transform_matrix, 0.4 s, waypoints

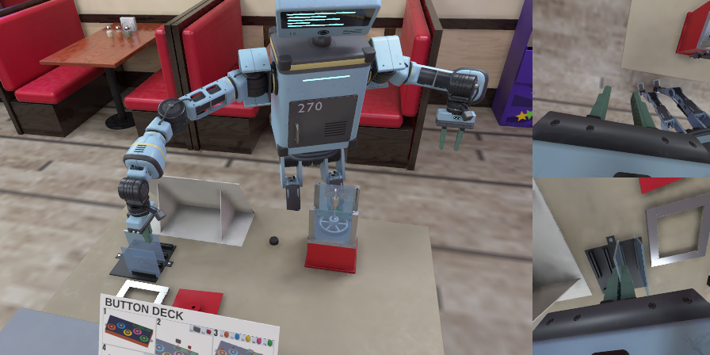R 420 -679 147, -1 0 -100, 93 -38 -1, 2. L 376 366 344, 15 -7 -99, -42 -91 0, 36. Base. Camera 1439 -381 1074, -81 9 -58, 14 99 -5
right matrix: 0.376 0.927 -0.006 0.420 0.927 -0.376 -0.001 -0.679 -0.003 -0.005 -1.000 0.147; gripper: 0.002
left matrix: 0.892 -0.424 0.154 0.376 -0.418 -0.906 -0.073 0.366 0.171 0.000 -0.985 0.344; gripper: 0.036
base: 0.000 0.000 0.000

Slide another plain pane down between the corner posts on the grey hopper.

right matrix: 0.360 0.933 -0.006 0.423 0.933 -0.360 0.000 -0.667 -0.003 -0.006 -1.000 0.156; gripper: 0.000
left matrix: 0.892 -0.424 0.154 0.376 -0.418 -0.906 -0.073 0.365 0.170 0.001 -0.985 0.344
